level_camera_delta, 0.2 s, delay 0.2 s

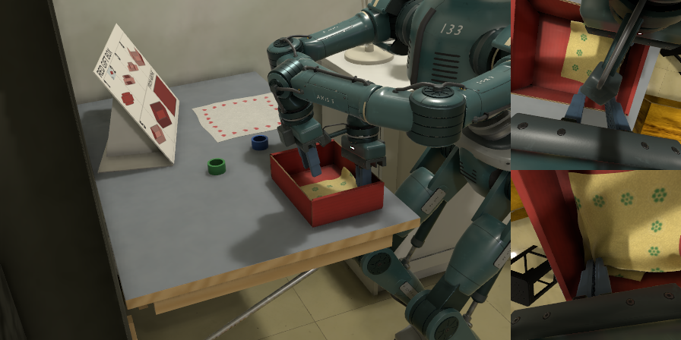R 188 681 1089, 1 98 -18, -34 18 92, 2. L 77 606 1088, 20 98 8, 35 1 -94, 30. Base. Camera 1488, -3 49 87, 100 7 0

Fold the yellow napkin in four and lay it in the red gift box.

R500500500500500500502 L503511495493500499497 B500500500
